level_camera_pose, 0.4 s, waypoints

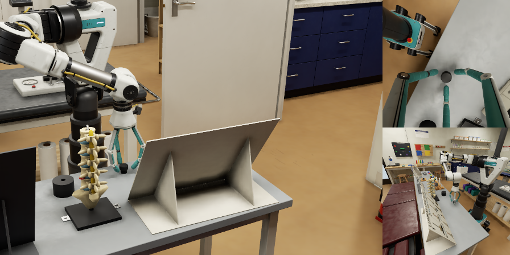R -195 821 1548, 0 100 0, 47 0 -88, 49, tips 0 -31 200, 27 16 200, -26 16 199. Base. Camera 849, 1 40 92, 100 -4 0
R451705637500600500547500412049t500500500i500500500m500500500 B500500500

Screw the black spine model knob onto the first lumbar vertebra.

R451706637500600500548500412043t500506500i495497500m504497500
